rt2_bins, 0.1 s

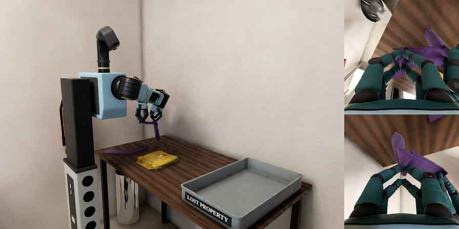R 534 209 205, 17 44 -88, -93 37 0, 0, tips 18 -6 132, 19 11 132, -19 6 132, -19 -5 132. L 465 283 194, 0 0 -100, 56 -83 0, 0, tips 18 9 132, 19 -8 132, -19 -10 132, -19 6 132. Base. Camera -483 -1209 562, 63 75 -18, 77 -64 0

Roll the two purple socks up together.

0 128 129 128 128 128 128 255 128 128 128 128 128 128 128 128 128 128 128 128 128 129 128 128 128 128 255 128 128 128 128 128 128 128 128 128 128 128 128 128 118 128
